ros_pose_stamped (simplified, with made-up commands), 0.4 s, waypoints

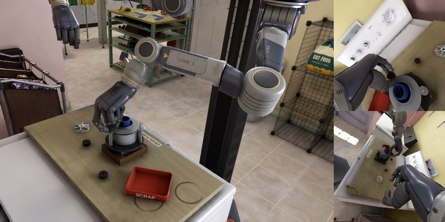R 480 -327 273, 0 0 -100, 22 98 0, 16, tips 17 25 107, 17 68 108, 6 43 74, -10 40 66, -22 39 60. L 555 2 142, 0 0 -100, -98 20 0, 18, tips 15 -30 124, 24 -63 125, 7 -63 125, -10 -41 58, -21 -40 53. Base. Camera 913 550 567, -64 -59 -49, -71 70 7
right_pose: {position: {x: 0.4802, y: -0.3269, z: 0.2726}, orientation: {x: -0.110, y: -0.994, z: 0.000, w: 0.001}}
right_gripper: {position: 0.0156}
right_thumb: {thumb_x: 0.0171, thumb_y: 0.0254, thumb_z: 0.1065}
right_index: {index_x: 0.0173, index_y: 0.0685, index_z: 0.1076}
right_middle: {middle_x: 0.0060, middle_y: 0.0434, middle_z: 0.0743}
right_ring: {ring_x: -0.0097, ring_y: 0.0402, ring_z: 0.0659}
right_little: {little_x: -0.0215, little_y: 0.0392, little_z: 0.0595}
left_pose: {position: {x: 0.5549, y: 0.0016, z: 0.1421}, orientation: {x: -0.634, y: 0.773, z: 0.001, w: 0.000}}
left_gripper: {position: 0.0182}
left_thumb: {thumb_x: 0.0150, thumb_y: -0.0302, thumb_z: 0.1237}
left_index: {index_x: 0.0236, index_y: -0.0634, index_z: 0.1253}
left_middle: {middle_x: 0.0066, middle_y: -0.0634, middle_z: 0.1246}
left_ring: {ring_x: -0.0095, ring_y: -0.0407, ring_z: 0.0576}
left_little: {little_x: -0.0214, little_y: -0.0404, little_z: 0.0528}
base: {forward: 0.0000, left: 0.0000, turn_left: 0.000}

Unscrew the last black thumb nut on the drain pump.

right_pose: {position: {x: 0.4800, y: -0.3271, z: 0.2727}, orientation: {x: -0.110, y: -0.994, z: 0.000, w: 0.001}}
right_thumb: {thumb_x: 0.0171, thumb_y: 0.0247, thumb_z: 0.1066}
right_index: {index_x: 0.0172, index_y: 0.0684, index_z: 0.1079}
right_middle: {middle_x: 0.0060, middle_y: 0.0432, middle_z: 0.0745}
right_ring: {ring_x: -0.0105, ring_y: 0.0402, ring_z: 0.0660}
right_little: {little_x: -0.0210, little_y: 0.0389, little_z: 0.0597}
left_pose: {position: {x: 0.5562, y: 0.0017, z: 0.1427}, orientation: {x: -0.905, y: 0.426, z: 0.003, w: 0.002}}
left_gripper: {position: 0.0036}
left_thumb: {thumb_x: 0.0162, thumb_y: -0.0374, thumb_z: 0.1214}
left_index: {index_x: 0.0228, index_y: -0.0584, index_z: 0.1235}
left_middle: {middle_x: 0.0064, middle_y: -0.0593, middle_z: 0.1230}
left_ring: {ring_x: -0.0101, ring_y: -0.0412, ring_z: 0.0570}
left_little: {little_x: -0.0214, little_y: -0.0413, little_z: 0.0509}
base: {forward: 0.0001, left: 0.0000, turn_left: 0.000}
